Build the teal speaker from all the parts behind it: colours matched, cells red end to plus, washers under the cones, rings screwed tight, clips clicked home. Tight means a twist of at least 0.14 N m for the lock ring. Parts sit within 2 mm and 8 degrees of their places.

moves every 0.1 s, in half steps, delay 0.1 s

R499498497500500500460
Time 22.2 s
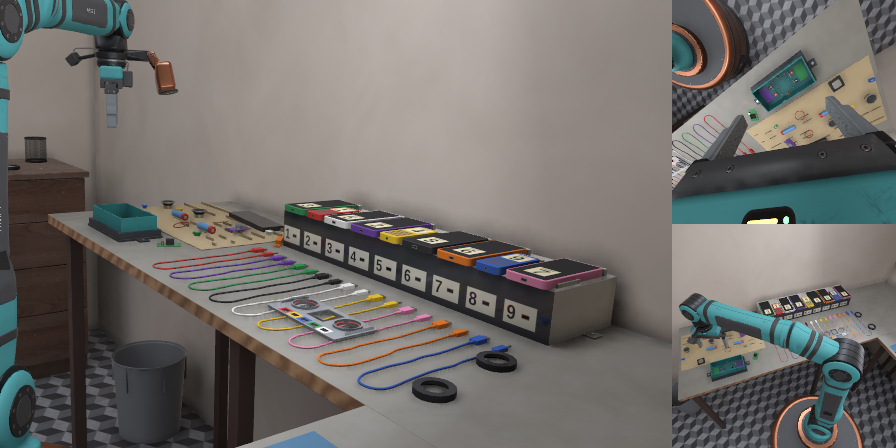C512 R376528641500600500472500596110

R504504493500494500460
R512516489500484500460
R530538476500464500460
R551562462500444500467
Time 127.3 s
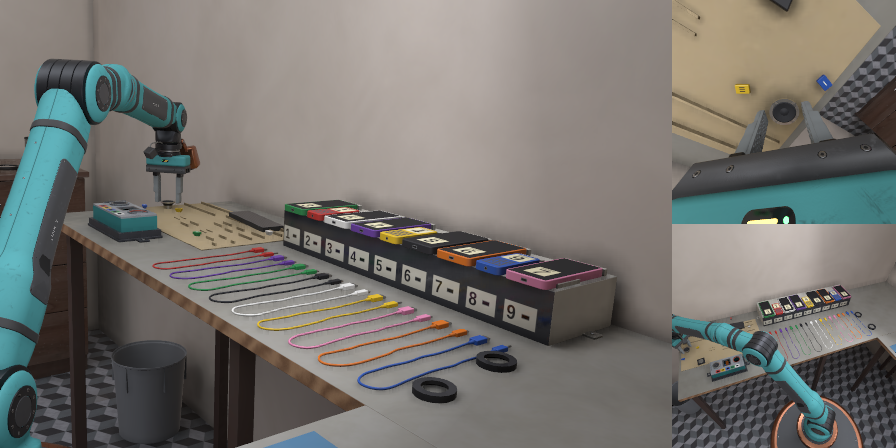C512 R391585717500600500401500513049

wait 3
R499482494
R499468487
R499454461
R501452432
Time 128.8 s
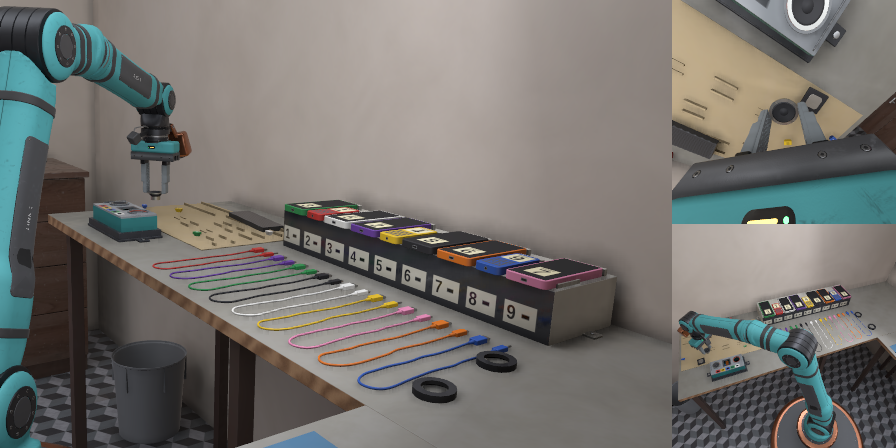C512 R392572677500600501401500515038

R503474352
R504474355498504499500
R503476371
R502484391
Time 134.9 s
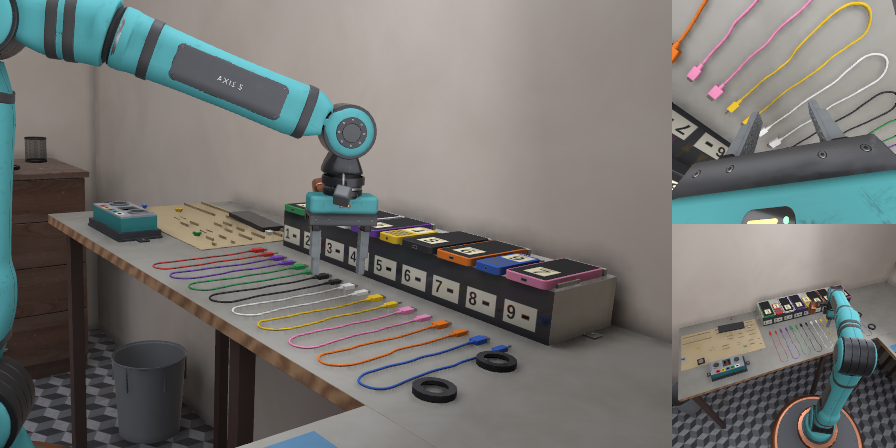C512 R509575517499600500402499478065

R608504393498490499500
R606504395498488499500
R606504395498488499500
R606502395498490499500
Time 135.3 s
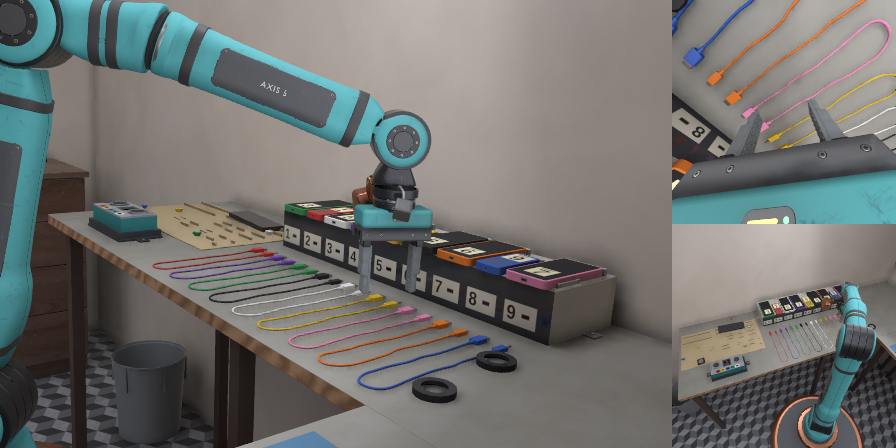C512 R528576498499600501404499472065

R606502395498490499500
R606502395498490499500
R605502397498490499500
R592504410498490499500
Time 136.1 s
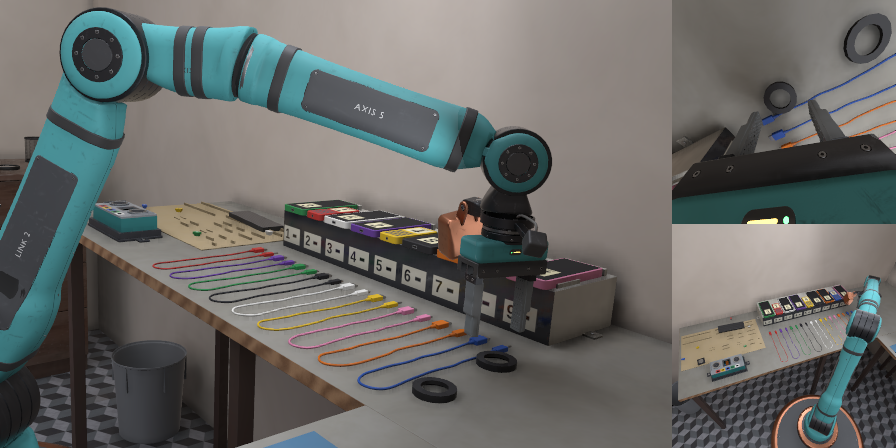C512 R561579467499600500408499461065

hold
hold
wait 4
R498496503
R497496505
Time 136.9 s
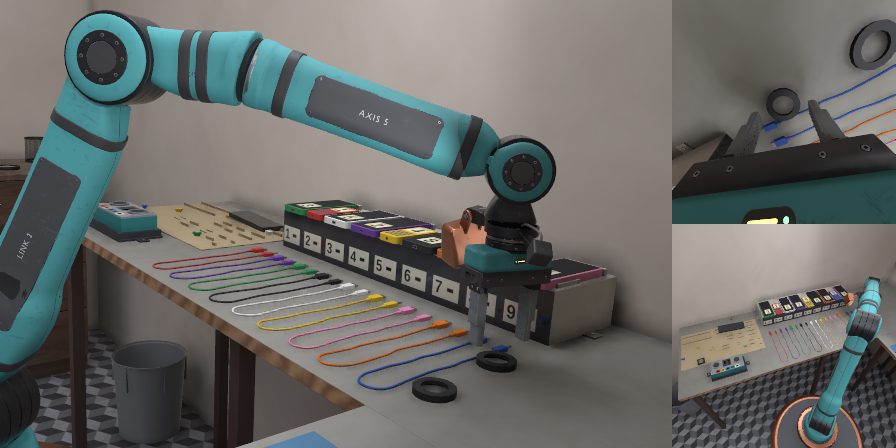C512 R562581466499600500408499461065

hold
hold
hold
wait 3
R499510502501500498500
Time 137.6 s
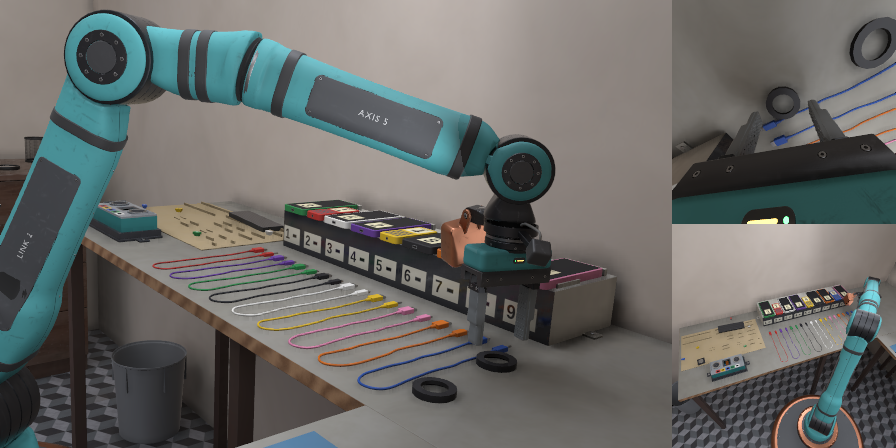C512 R562581466499600500408499461065

R499522504
R499534504
R499532504
R499524502
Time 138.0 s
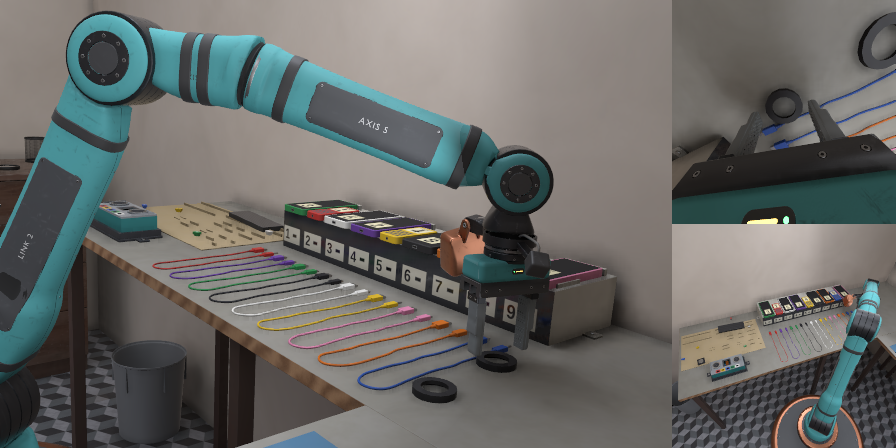C512 R562585467500600500408500461065

R497512501
hold
hold
hold
R499498502500498500480
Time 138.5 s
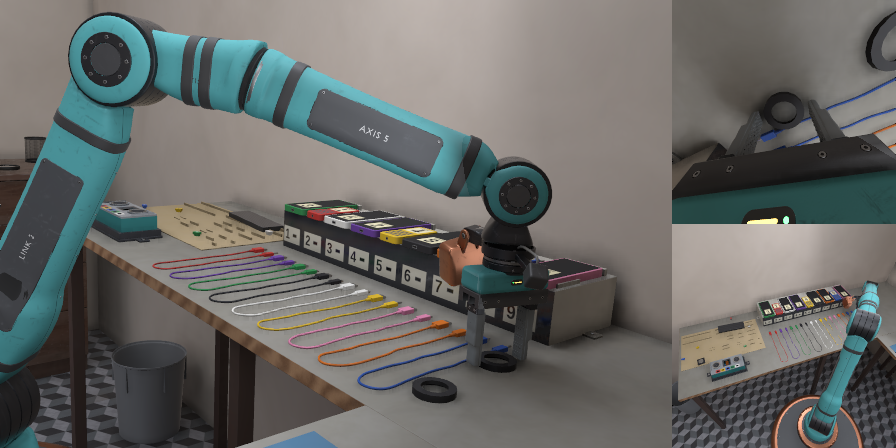C512 R562588467500600500408500461065

hold
hold
R497496501
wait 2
R496482502
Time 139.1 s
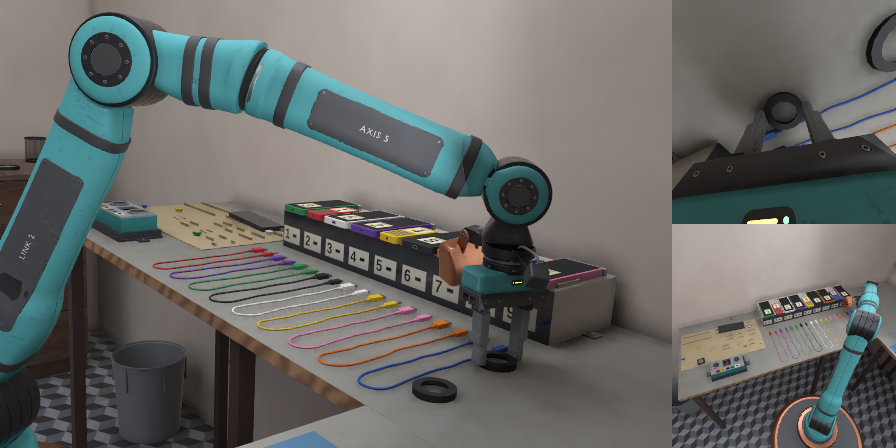C512 R562588467500600500408500460050

R493466507
R475446524500492500500
R453440546500484500500
R426452573500474500500
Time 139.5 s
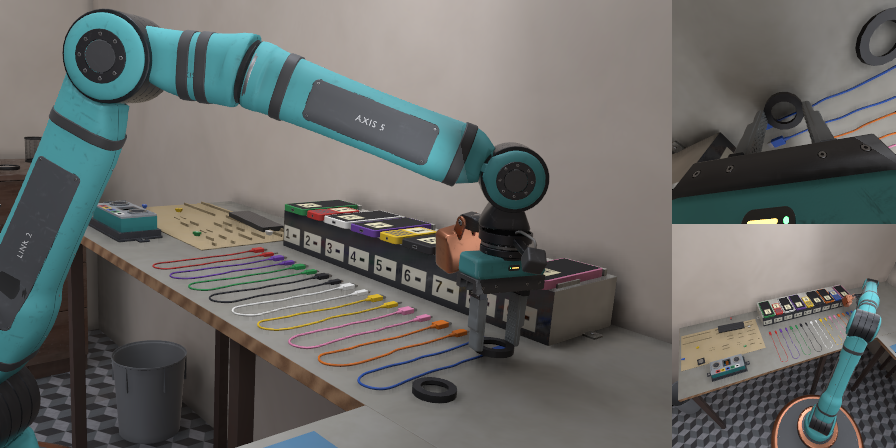C512 R560583469500600500409500458050

R409470591500468500500
R399488604500462500500
R395492606500460500500
R392492607500460500500
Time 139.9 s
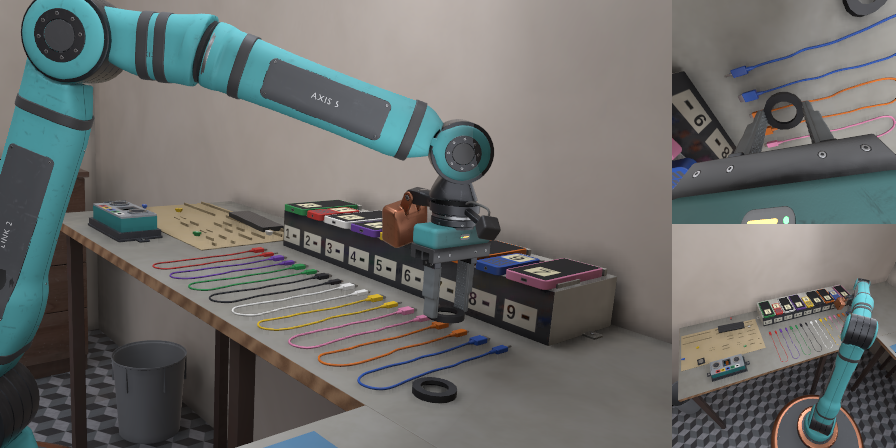C512 R546578483500600500418500443050

R391490608502462501500
R391490608502462501500
R393490609502462501500
R393490609502460501500
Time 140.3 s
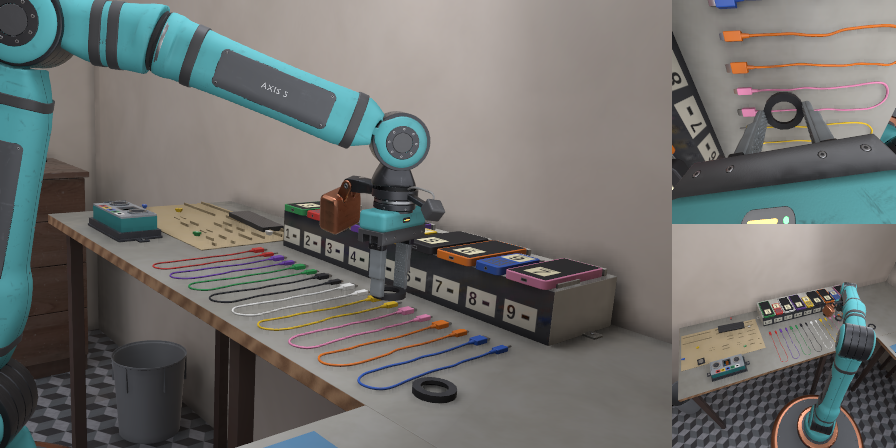C512 R524577504501600500437500423050

R393490609502460501500
R393490609502460501500
R392490607500460500500
R392490607502460501500
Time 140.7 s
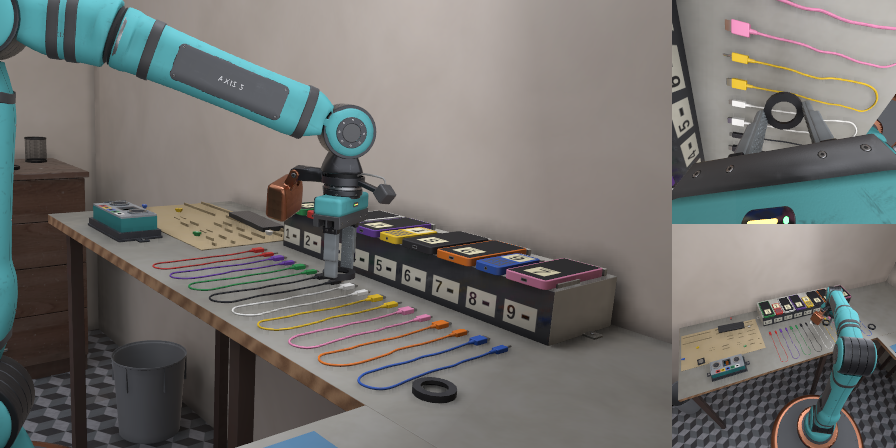C512 R505575524501600500458500409050

R392492607502460501500
R393492609501462503500
R393490609501462503500
R393490609502462501500
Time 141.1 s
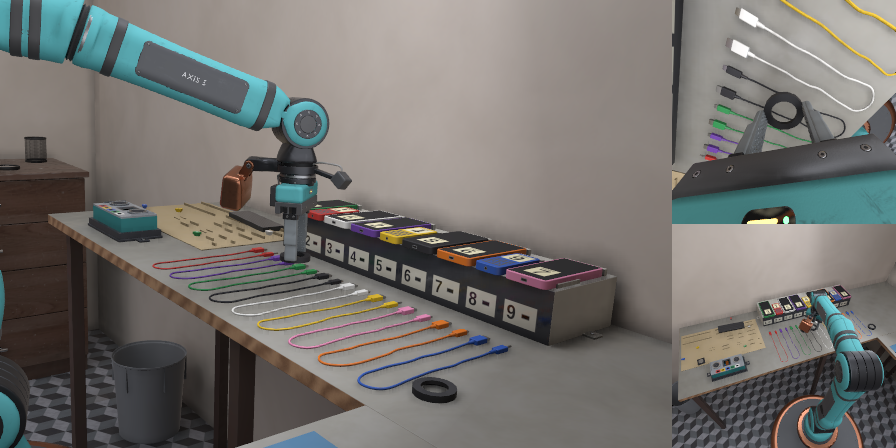C512 R488574540501600500479500402050

R394490608502460501500
R394492608502460501500
R394490608502460501500
R394490608502460501500
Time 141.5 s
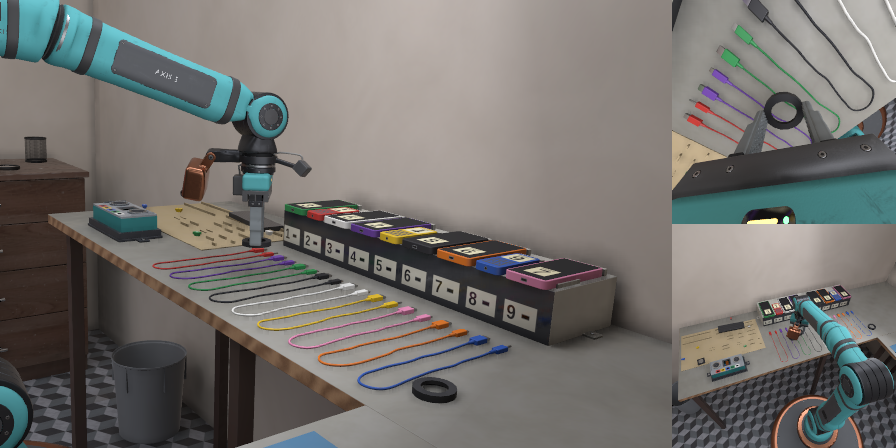C512 R467573562501600499506499400050

R391490608502460501500
R391492608501460503500
R393492609501460503500
R394490608501460503500
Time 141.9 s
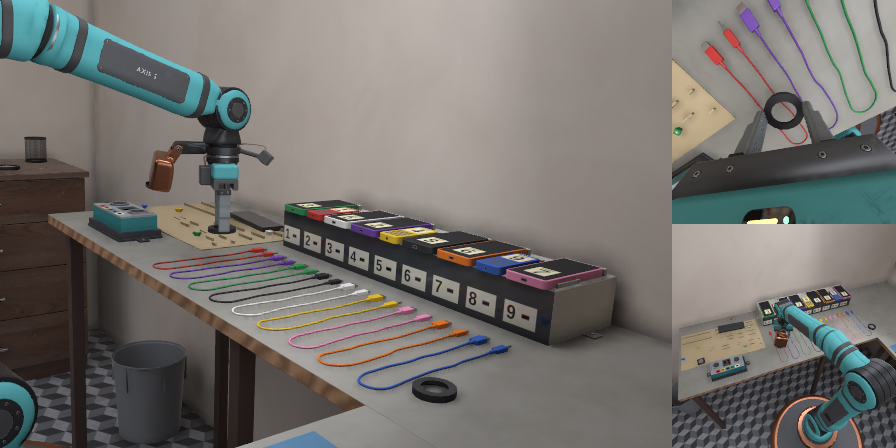C512 R447572582501600499531499405050

R393490609502460501500
R393490609502462501500
R393490609502460501500
R393492609501460503500
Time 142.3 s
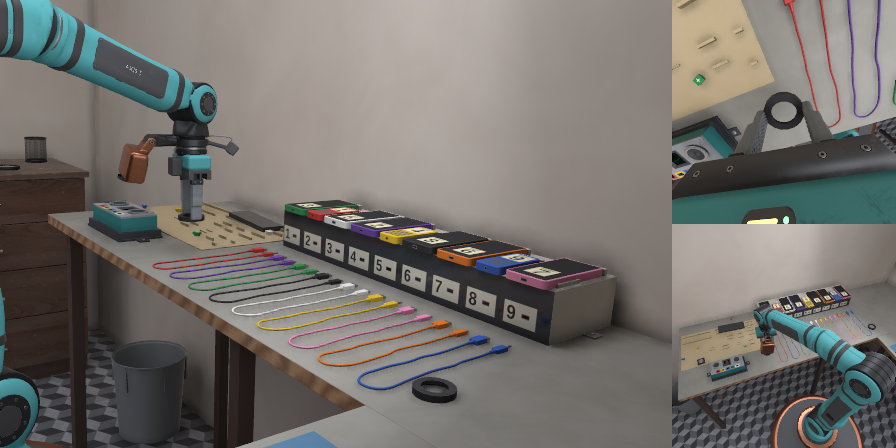C512 R428570601501600499553499415050

R393490609502460501500
R393492609502462501500
R393490609502460501500
R393490609501460503500
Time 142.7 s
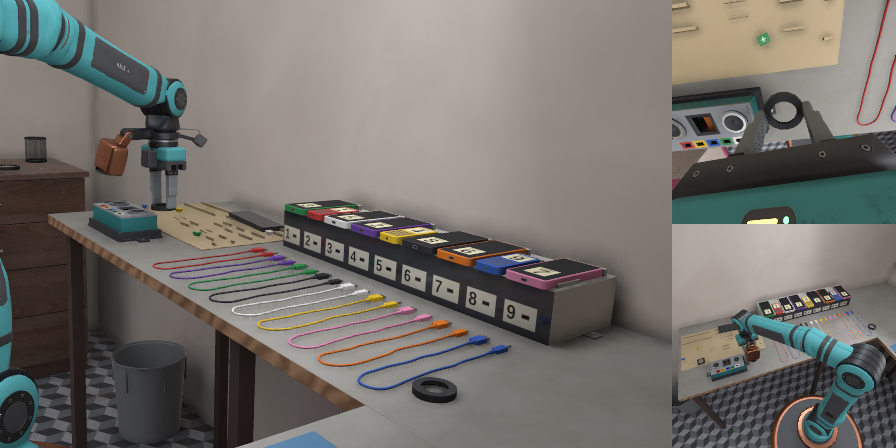C512 R409569620501600499572499431050

R393490609501460503500
R394492608501462503500
R395492606502462501500
R406492594502466501500
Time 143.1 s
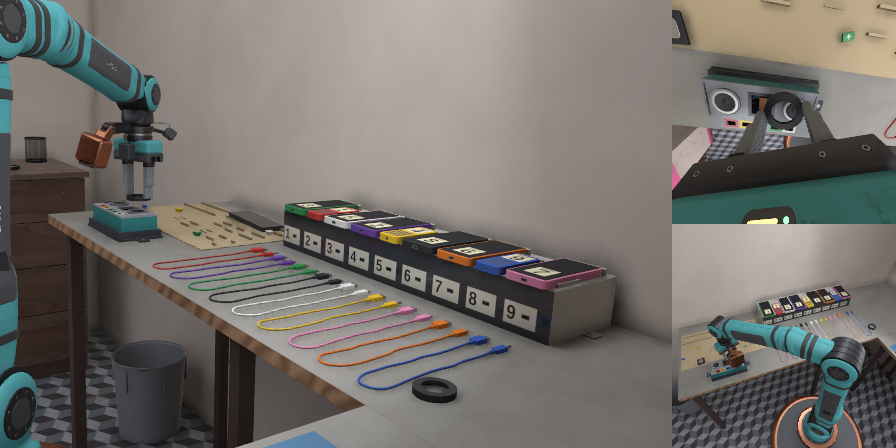C512 R390568639500600499587499451050

R422496580502470501500
R448508554502480501500
R470520531502488501500
R486516510
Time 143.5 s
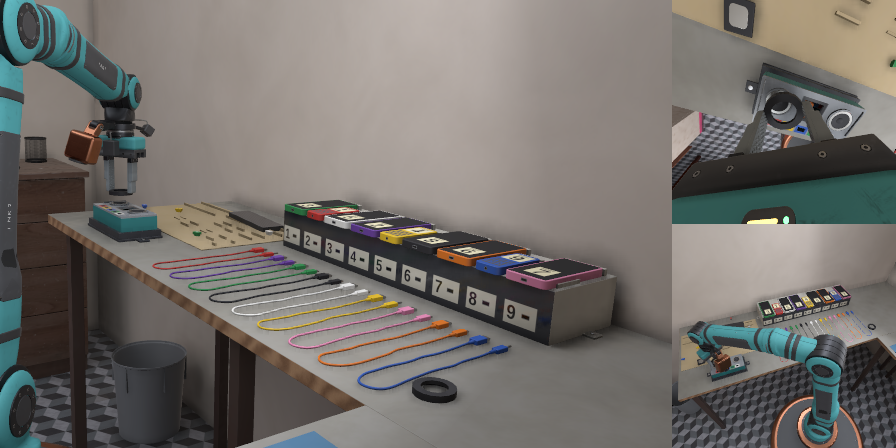C512 R377569653500600500594499466050

R494508501
hold
hold
hold
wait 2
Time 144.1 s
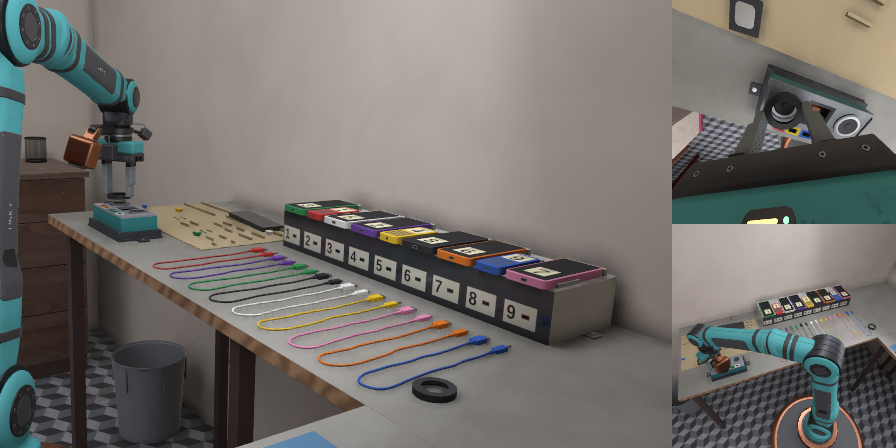C512 R376571654500600500594500467050

hold
R501498496
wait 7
R498504499
R498512499
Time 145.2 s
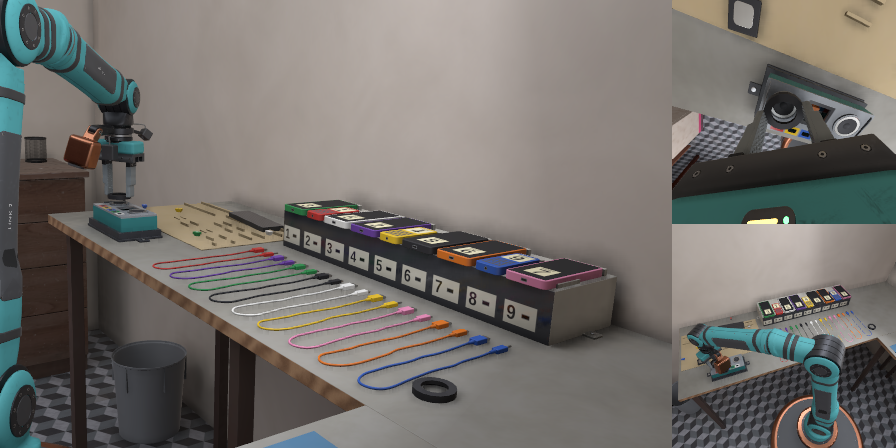C512 R376571653500600500594500467050

R498518499
R499516497500508500500
R499510497500546500500
R499502497500588500500
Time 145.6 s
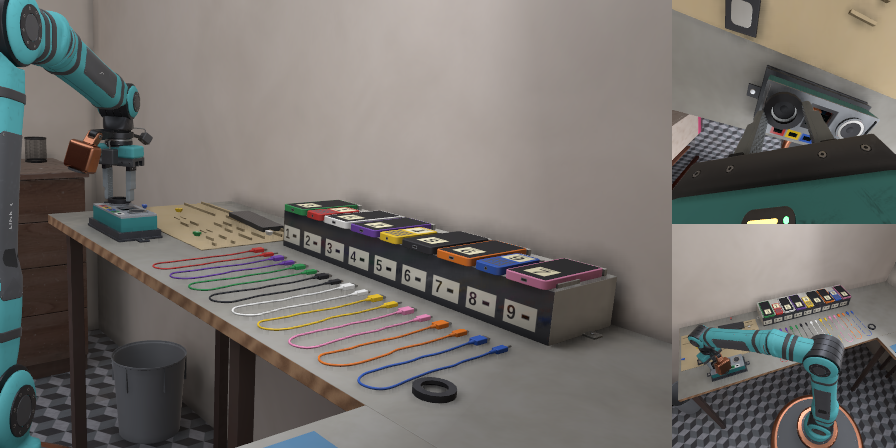C512 R376574654500600500594500466050

R499500497500618500500
R499500497500628500500
R499500497500630500500
R499500497500630500500
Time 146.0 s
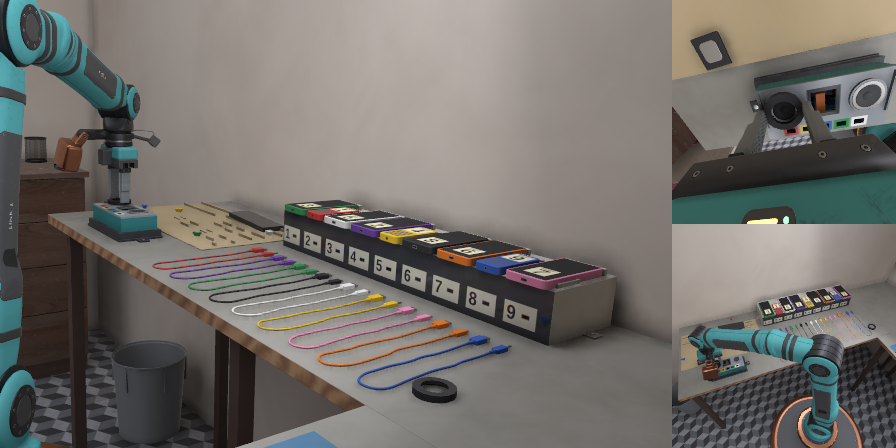C512 R376574654500600500556500417050

R499500497500630500500
R499500497500630500500
R499500497500630500500
R499500497500630500500
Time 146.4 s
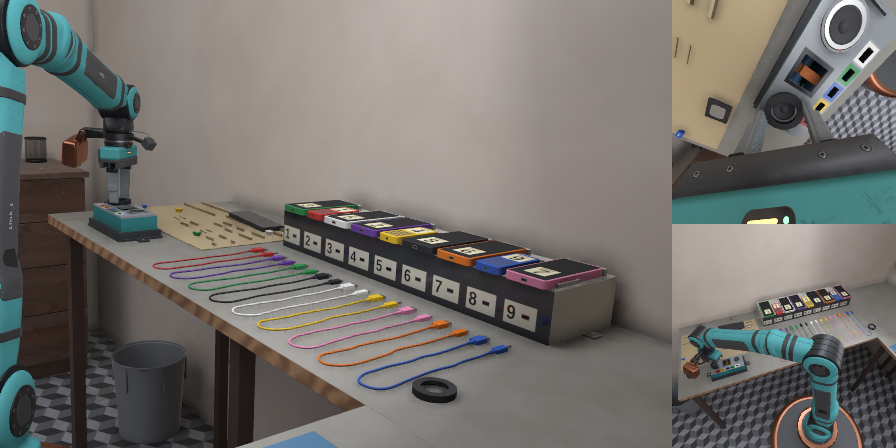C512 R376574654500600500479500402050

R499500497500628500500
R499500497501628498500
R499500497501630498500
R499500497500630500500
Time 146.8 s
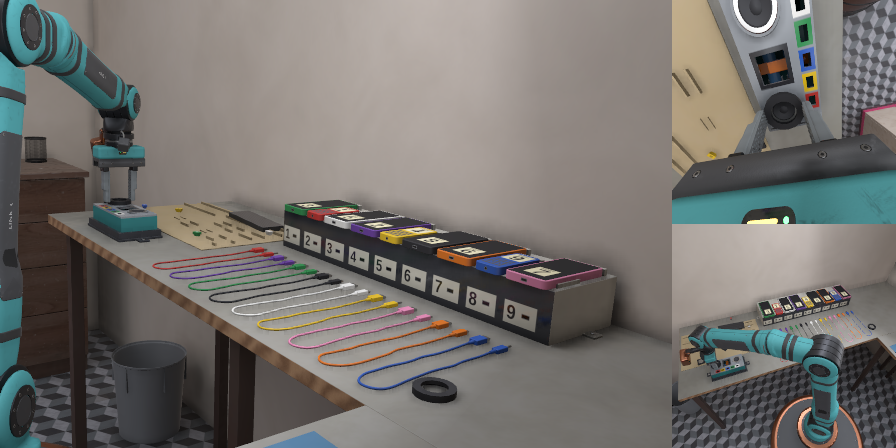C512 R376574653500600500415500447050

R499500497500630500500
R499500497500630500500
R499500497501630498500
R499500497501630498500
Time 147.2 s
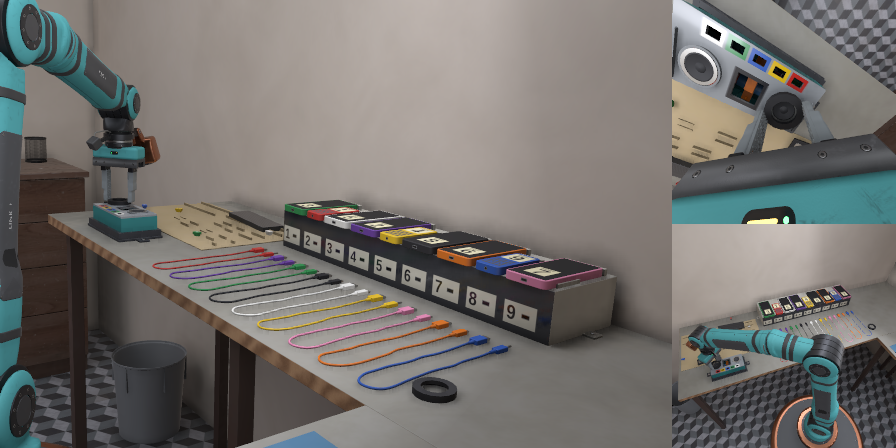C512 R376574653500600500403500526050

R499500497500630500500
R499498497500630500500
R499498497500630500500
R499498497500630500500
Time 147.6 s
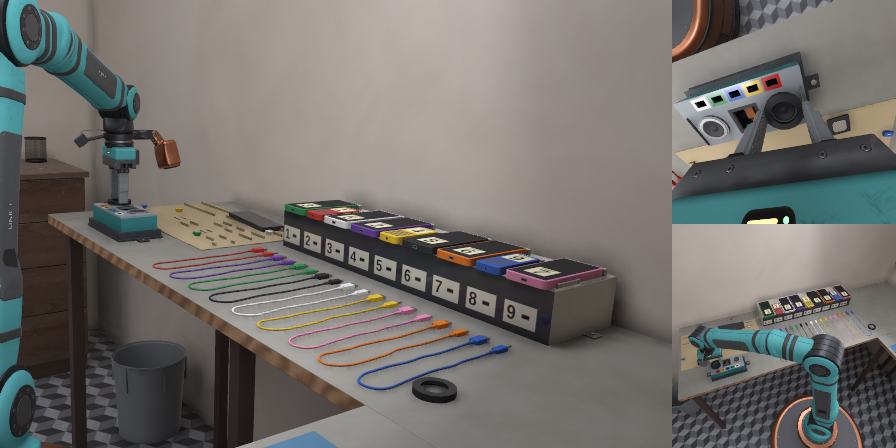C512 R376574653500600500452500588050

R499498497500628500500
R498498499500628500500
R498498499500628500500
R498498499500628500500
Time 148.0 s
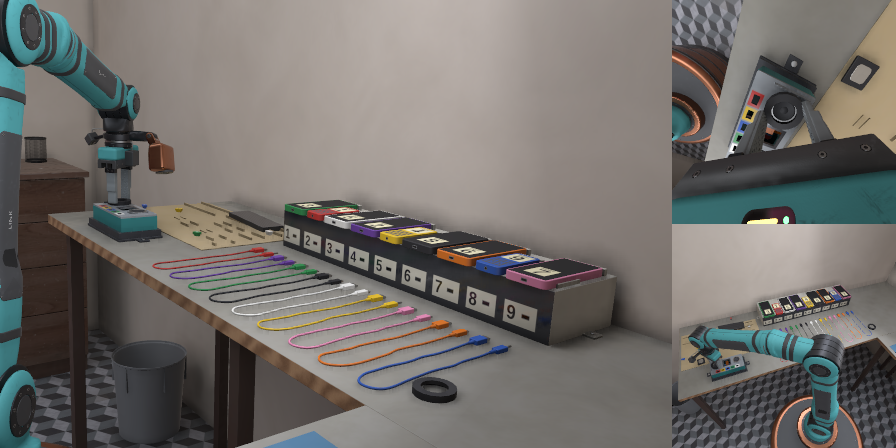C512 R376574653500600500531500595050

R498498499500628500500
R498498499500628500500
R498498499500608500500
R499498497500566500500
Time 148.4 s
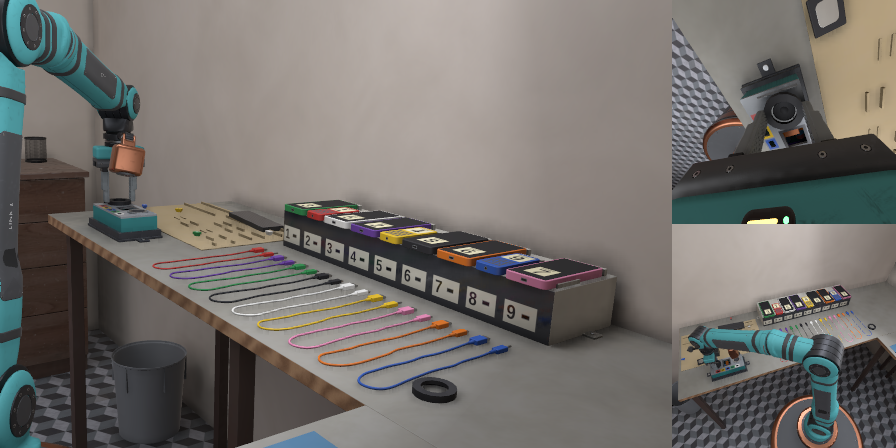C512 R376574653500600500585500552050

hold
hold
hold
R499498497500500500511
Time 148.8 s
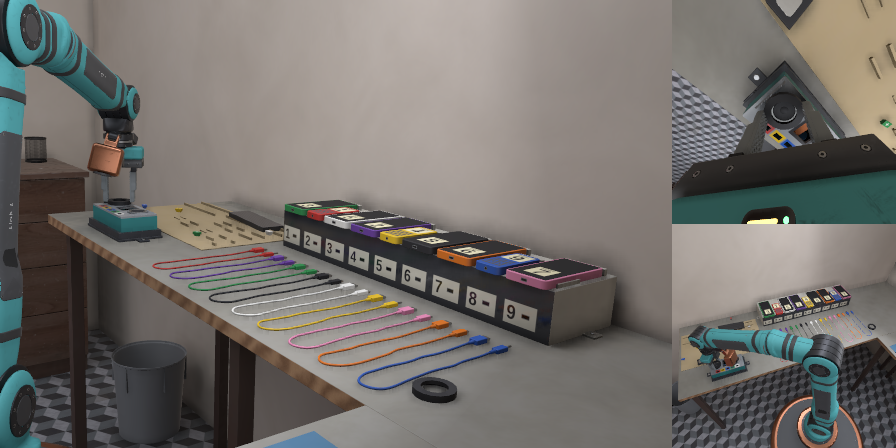C512 R376574654500600500599500516050

R499496497500494500500
R498496499500454500500
R498496499500410500500
R498498499500378500500
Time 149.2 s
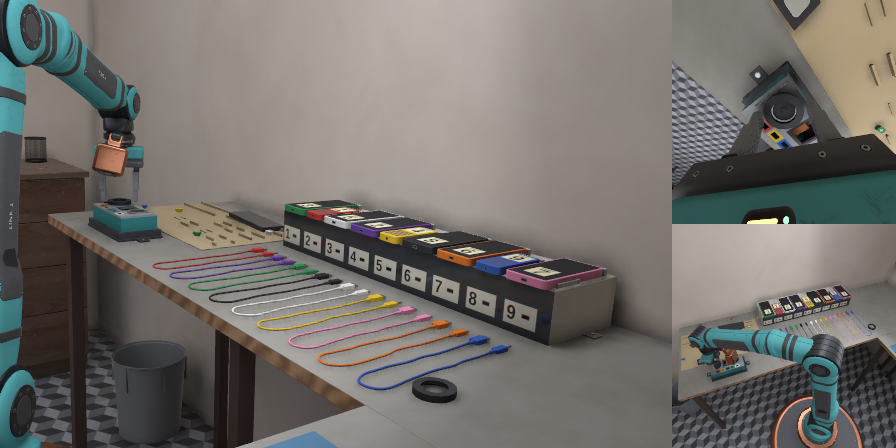C512 R376574654500600500595500531061

R499498497500370500500
R499496497500368500500
R498496496501368498500
R497498498501368498500
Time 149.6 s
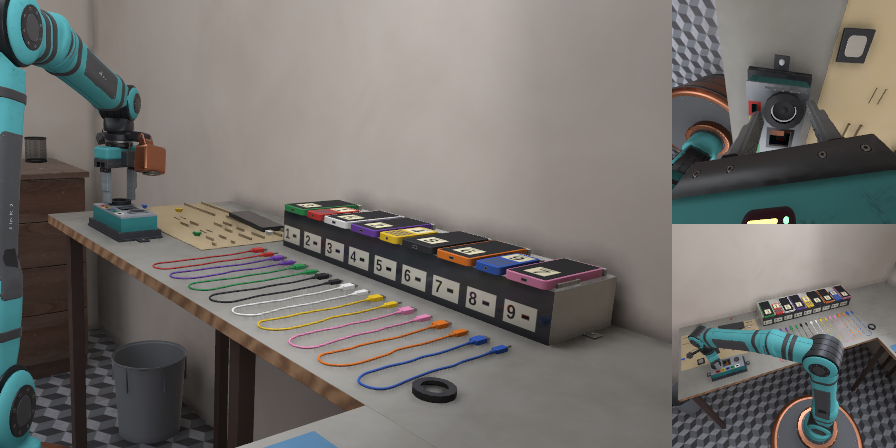C512 R376574654500600500543501590061

R497498498500368500500
R499498497500368500500
R501496498500368500500
R499496497502368501500
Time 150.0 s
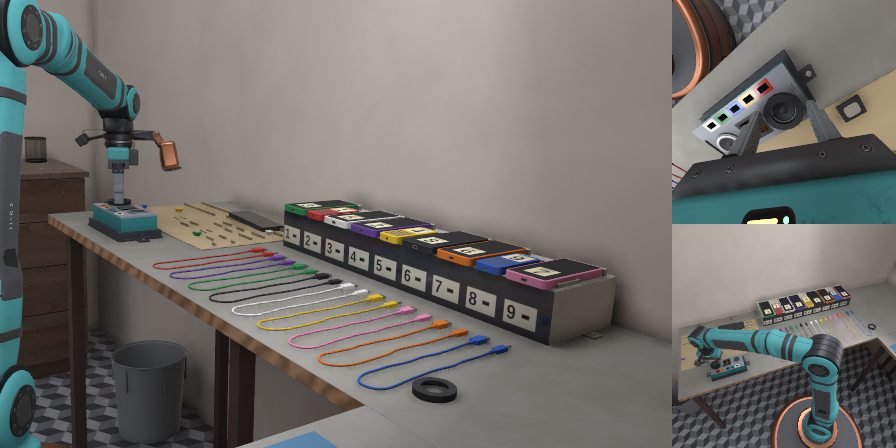C512 R376574654500600499462501593061

R498496499502368501500
R499498497502368501500
R499498497500368500500
R499498497500370500500
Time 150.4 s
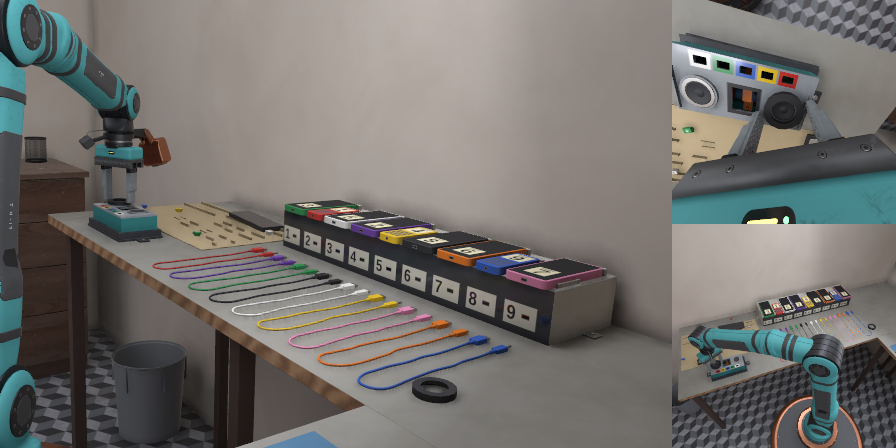C512 R376574654500600500406500534061

R498498499500370500500
R499498497500368500500
R499496497500368500500
R499496497500378500500
